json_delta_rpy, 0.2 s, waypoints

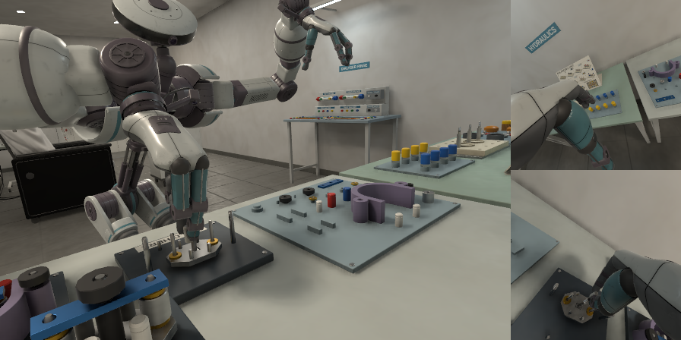R 623 -398 72, 0 -3 -100, 92 -39 1, 0, tips 22 43 153, 24 71 154, 9 55 79. L 539 380 347, 0 0 -100, -100 0 0, 119, tips 22 14 152, 30 -130 154, 6 -130 154. Camera 941 -677 241, -55 80 -23, 83 55 -7

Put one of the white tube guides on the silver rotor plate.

{"right": {"position": {"x": 0.1, "y": -0.2, "z": -16.5}, "rotation": {"roll": 0.1, "pitch": -0.1, "yaw": 0.0}, "thumb": {"thumb_x": 1.0, "thumb_y": 7.4, "thumb_z": -2.3}, "index": {"index_x": 1.0, "index_y": -7.4, "index_z": -2.5}, "middle": {"middle_x": 0.0, "middle_y": 0.1, "middle_z": 0.0}}, "left": {"position": {"x": -0.2, "y": -0.4, "z": 0.2}}}
